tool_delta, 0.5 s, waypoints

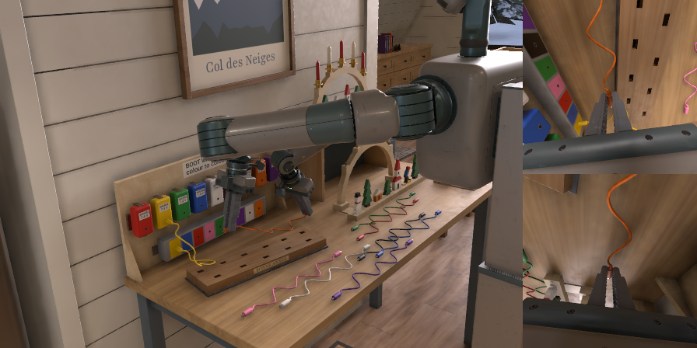R 127 752 1765, 31 87 39, -78 0 63, 11. L -132 673 1485, -19 97 -18, 70 0 -72, 11. Base. Camera 784, -2 32 95, 100 5 0

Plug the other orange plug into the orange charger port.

R494510413466500442489 L496451400516499561489 B500500500
